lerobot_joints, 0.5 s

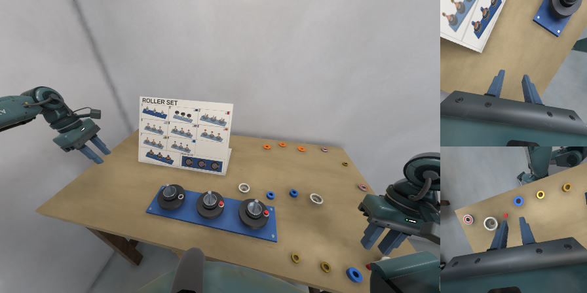R joints 107 113 -111 133 -85 101 -130, 186 -401 89, -25 14 -96, 46 89 1, 25. L joints 101 47 -106 61 -64 84 -83, 563 336 146, -3 -28 -96, -100 9 0, 38. Torso joints 330. Base. Camera 114 -14 490, 78 -12 -61, -16 -99 0
{"right_j1.pos": 106.6, "right_j2.pos": 113.3, "right_j3.pos": -110.6, "right_j4.pos": 133.5, "right_j5.pos": -85.4, "right_j6.pos": 101.0, "right_j7.pos": -130.4, "right_grip.pos": 23, "left_j1.pos": 100.8, "left_j2.pos": 46.9, "left_j3.pos": -106.2, "left_j4.pos": 61.5, "left_j5.pos": -63.6, "left_j6.pos": 84.3, "left_j7.pos": -83.2, "left_grip.pos": 34, "t1.pos": 329.6, "forward.pos": 0.0, "left.pos": 0.0, "turn_left.pos": 0.0}

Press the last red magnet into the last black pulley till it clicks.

{"right_j1.pos": 100.5, "right_j2.pos": 116.0, "right_j3.pos": -116.5, "right_j4.pos": 131.2, "right_j5.pos": -94.7, "right_j6.pos": 93.2, "right_j7.pos": -142.0, "right_grip.pos": 23, "left_j1.pos": 100.8, "left_j2.pos": 46.9, "left_j3.pos": -106.2, "left_j4.pos": 61.6, "left_j5.pos": -63.6, "left_j6.pos": 84.3, "left_j7.pos": -83.2, "left_grip.pos": 34, "t1.pos": 329.8, "forward.pos": 0.0, "left.pos": -0.1, "turn_left.pos": 0.0}
